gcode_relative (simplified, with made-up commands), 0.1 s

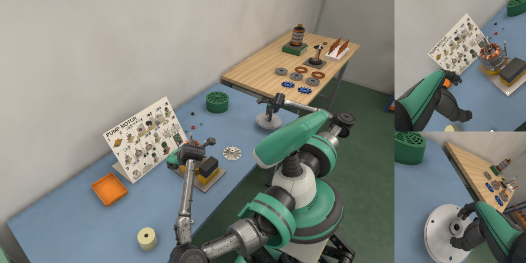R 457 -516 78, -1 0 -100, 55 -84 -1, 53, tips 15 13 125, 23 81 126, 6 81 125, -10 40 66, -22 40 59. L 466 242 260, -1 -1 -100, -99 17 1, 75, tips 15 -2 124, 23 -92 125, 6 -91 125, -10 -41 66, -21 -39 59. Base. Camera -33 683 1056, 51 -55 -66, -75 -66 -3

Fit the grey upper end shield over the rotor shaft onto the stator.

T1 G91 G1 X0.2 Y0.0 Z-2.6 A0.0 B0.0 C0.0 S53.0
T2 G91 G1 X0.0 Y0.0 Z0.0 A0.0 B0.0 C0.0 S74.9
